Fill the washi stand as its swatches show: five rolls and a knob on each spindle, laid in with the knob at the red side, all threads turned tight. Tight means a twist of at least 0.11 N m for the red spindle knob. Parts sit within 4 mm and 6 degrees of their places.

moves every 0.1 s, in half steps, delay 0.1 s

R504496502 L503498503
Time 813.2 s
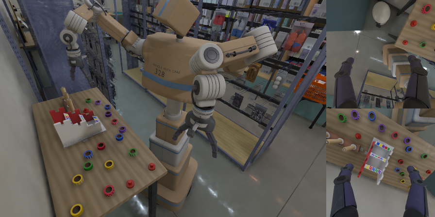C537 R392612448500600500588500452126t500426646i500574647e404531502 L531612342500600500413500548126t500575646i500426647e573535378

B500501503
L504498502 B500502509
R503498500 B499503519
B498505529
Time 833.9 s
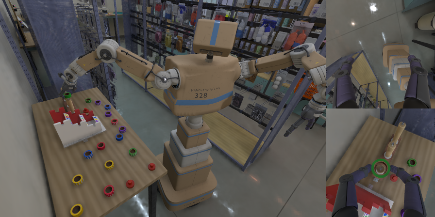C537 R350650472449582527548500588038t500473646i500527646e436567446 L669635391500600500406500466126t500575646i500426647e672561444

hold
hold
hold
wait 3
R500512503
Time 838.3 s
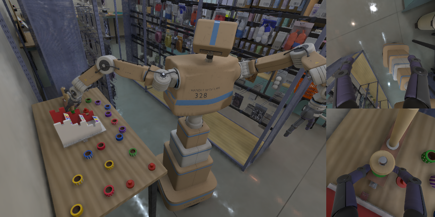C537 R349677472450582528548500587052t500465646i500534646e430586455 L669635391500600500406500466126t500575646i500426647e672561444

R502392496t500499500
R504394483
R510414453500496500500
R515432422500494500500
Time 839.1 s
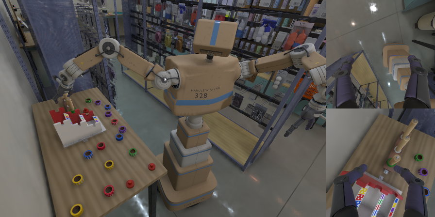C537 R354644452449582526545500590064t500459646i500540646e439562445 L669635390500600500406500466126t500575646i500426647e672561444

R553490408497492500500
R559496411499492498500
R570498415500490500500
R578500419499490498500
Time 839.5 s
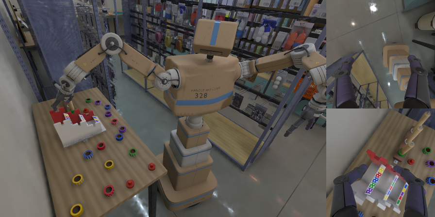C537 R364642431447582523539500592064t500459646i500540646e443556438 L669635391500600500406500466126t500575646i500426647e672561445

R581512432499492498500
R586526441499492498500
R582546454499492498500
R581564463499494498500
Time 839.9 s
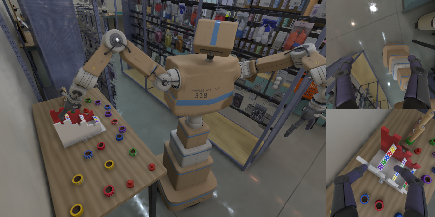C537 R380645415445582519533500594064t500459646i500540646e447552433 L669635390500600500406500466126t500575646i500426647e672561445

R579572470500494500500
R580570474500494500500
R584568479499494498500
R584568482499494498500
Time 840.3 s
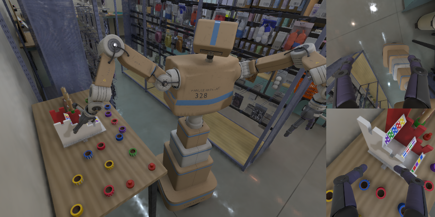C537 R397660407444581516529500596064t500459646i500540646e445557425 L669635390500600500406500466126t500575646i500426647e672561445

R581566487e488556442
R572562492500496500500e489560444
R554552496
R533536499
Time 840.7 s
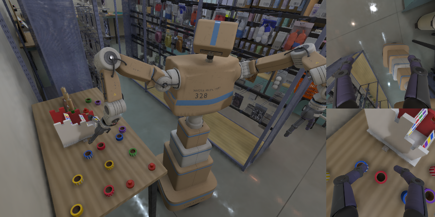C537 R414674403444582514525500597064t500459646i500540646e442568414 L669635390500600500406500466126t500575646i500426647e672561445

R517520501
R507506502499498498500
hold
R500496503500500500500
